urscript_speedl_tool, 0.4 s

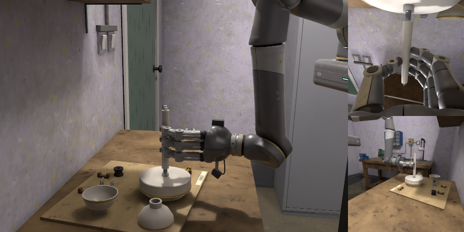R -11 301 954, -96 0 29, -29 0 -96, 15, tips 0 -20 175, 30 18 177, 0 17 177, -30 17 178. Camera 482, 0 24 97, 100 -1 0

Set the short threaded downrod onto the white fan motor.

speedl(in_tool([0.023, 0.000, -0.001, 0.00, -0.01, -0.01]), a=5)
rq_move(254)
set_thumb([0.000, 0.000, 0.000])
set_index([0.000, 0.000, 0.000])
set_middle([0.000, 0.000, 0.000])
set_ring([0.000, 0.000, 0.000])
